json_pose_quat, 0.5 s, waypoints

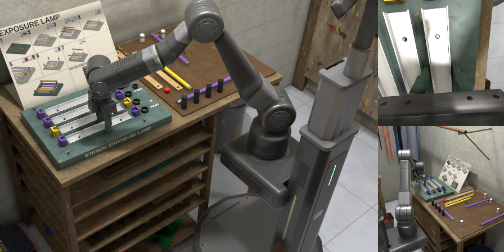R 404 464 53, 0 0 -100, -100 3 0, 45. Base. Camera -714 1057 1135, 57 -50 -65, -62 -78 5
{"arm": {"position": [0.404, 0.464, 0.053], "rotation": [0.002, 0.696, -0.718, 0.001], "gripper": 0.045}, "base": [0.000, 0.000, 0.000]}

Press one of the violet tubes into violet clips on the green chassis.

{"arm": {"position": [0.423, 0.387, 0.097], "rotation": [0.001, 0.635, -0.773, 0.001], "gripper": 0.029}}
